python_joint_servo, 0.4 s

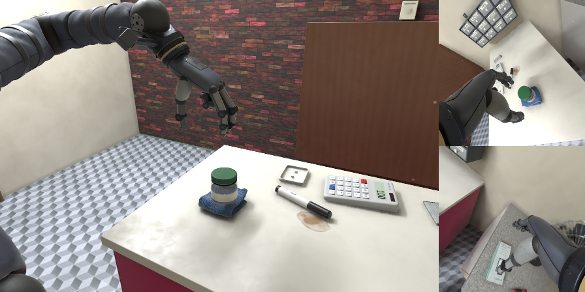R joints 106 5 -82 83 -111 93 -104, 561 78 240, 0 0 -100, 100 0 0, 96, tips 15 -12 123, 21 106 124, 4 106 125, -13 107 122, -28 104 102. L joints 70 121 -62 119 96 -58 12, 344 531 172, 0 1 -100, -99 -15 0, 72, tips 15 -3 124, 23 -90 125, 6 -90 125, -10 -40 66, -21 -39 60. Torso joints 647. Camera 654 75 376, -47 78 -41, 86 51 -2
right.servo_j([1.854, 0.084, -1.439, 1.440, -1.941, 1.618, -1.818])
right.gripper.move(0.096)
right.move_thumb(0.015, -0.012, 0.123)
right.move_index(0.021, 0.106, 0.124)
right.move_middle(0.004, 0.106, 0.125)
right.move_ring(-0.013, 0.107, 0.122)
right.move_little(-0.028, 0.104, 0.102)
left.servo_j([1.224, 2.103, -1.082, 2.079, 1.677, -1.016, 0.215])
left.gripper.move(0.072)
left.move_thumb(0.015, -0.003, 0.124)
left.move_index(0.023, -0.090, 0.125)
left.move_middle(0.006, -0.090, 0.125)
left.move_ring(-0.010, -0.040, 0.066)
left.move_little(-0.021, -0.039, 0.060)
torso.move(0.647)

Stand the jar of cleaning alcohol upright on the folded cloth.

right.servo_j([1.855, 0.086, -1.439, 1.443, -1.940, 1.618, -1.817])
left.servo_j([1.231, 2.112, -1.066, 2.082, 1.695, -1.035, 0.210])
left.move_middle(0.006, -0.091, 0.125)
left.move_ring(-0.010, -0.040, 0.065)
